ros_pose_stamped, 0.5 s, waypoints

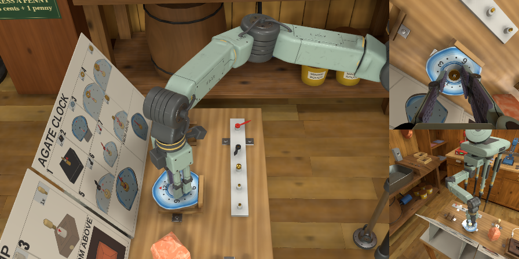R 655 427 55, 0 0 -100, -84 54 0, 32. Camera 347 964 899, 29 -62 -73, -93 -37 -5
pose: {position: {x: 0.6548, y: 0.4268, z: 0.0554}, orientation: {x: 0.480, y: -0.877, z: -0.002, w: 0.002}}
gripper: {position: 0.0324}

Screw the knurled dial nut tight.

pose: {position: {x: 0.6542, y: 0.4258, z: 0.0554}, orientation: {x: 0.023, y: -1.000, z: -0.002, w: 0.000}}
gripper: {position: 0.0195}
